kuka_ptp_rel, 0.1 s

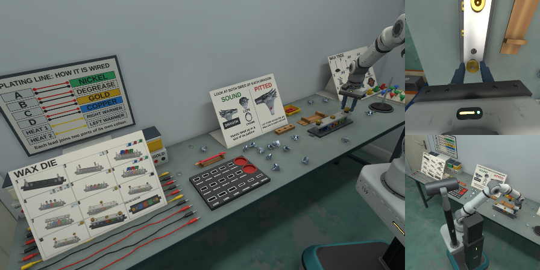R joints 103 40 92 0 48 -138, -68 -575 81, 0 -1 -100, 58 -82 0, 35. Torso joints 466. Base. Camera 723 513 670, 1 -85 -53, -100 4 -9

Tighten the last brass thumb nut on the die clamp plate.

PTP_REL {A1 0.08, A2 -0.01, A3 0.07, A4 0.18, A5 -0.06, A6 -1.44}
